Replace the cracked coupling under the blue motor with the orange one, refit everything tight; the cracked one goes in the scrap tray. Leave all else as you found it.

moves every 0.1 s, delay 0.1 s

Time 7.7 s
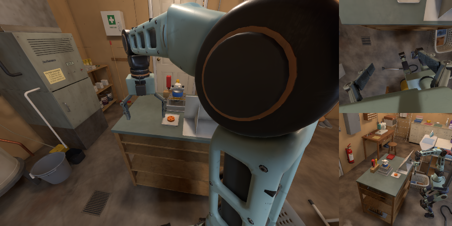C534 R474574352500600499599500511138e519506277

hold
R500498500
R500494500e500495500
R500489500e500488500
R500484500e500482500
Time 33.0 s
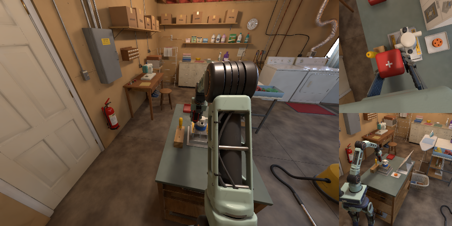C534 R547624417506594534598501481041e531522315

R500510499
R500499499
R502488497
R511481489
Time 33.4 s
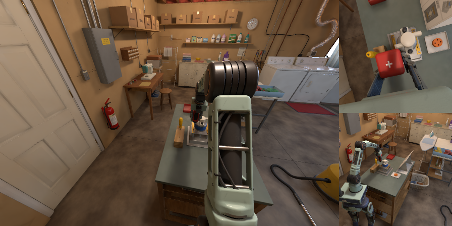C534 R547623416506594533598501481041e531522314

R524481479501500499500
R538490479
R548496485
R548501498
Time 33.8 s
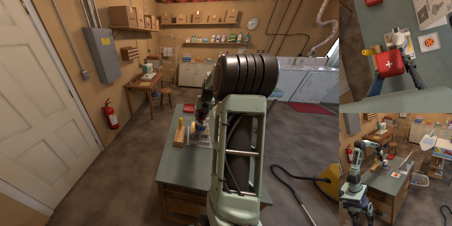C534 R557617410506594534598500481041e535517307

R543503509
R527509509
R512513505
R503509501
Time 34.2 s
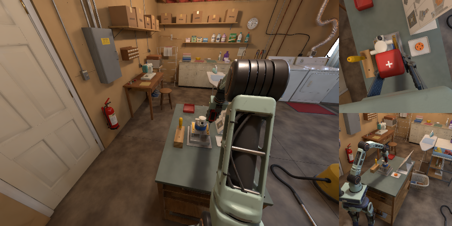C534 R574619410505594532598501481041e542521311

hold
hold
hold
R500501499501500500500
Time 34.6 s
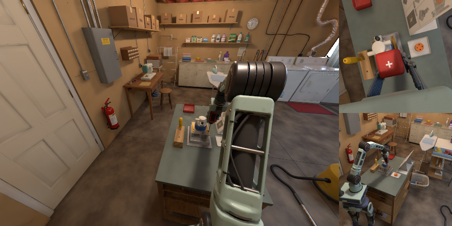C534 R575622411506594533598500481041e543522312

R500504499502500501500
R499506499502500501500
R500506499
R500507499
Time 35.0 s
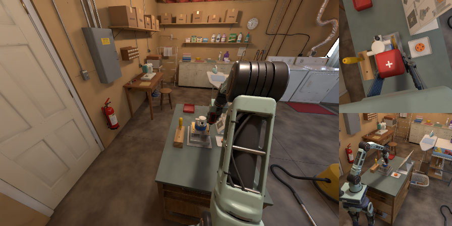C534 R575624411505593535598501481041e544521311

R500508499
R500508500
hold
hold
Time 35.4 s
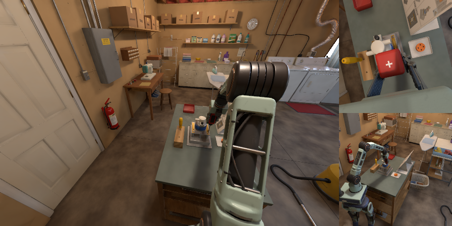C534 R575625411506593536598501481041e544522312

hold
hold
hold
hold
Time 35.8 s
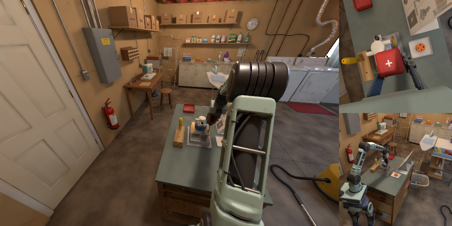C534 R575625411506593536598501481041e544522312

hold
R500508500
R500509500
hold
